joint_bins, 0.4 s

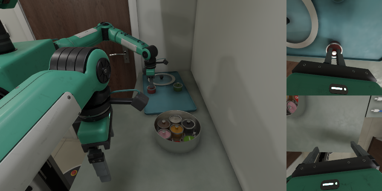R joints 107 71 -85 136 -70 101 -113, 376 -295 1077, 0 0 -100, 0 -100 0, 110. L joints 102 54 -113 105 93 -75 38, 571 308 906, 0 1 -100, -20 -98 -1, 15. Torso joints 605. Base. Camera 455 -540 1376, 6 84 -54, 99 -12 -8

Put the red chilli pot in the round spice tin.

128 128 128 128 128 128 128 255 131 128 130 129 131 124 128 0 128 128 128 128
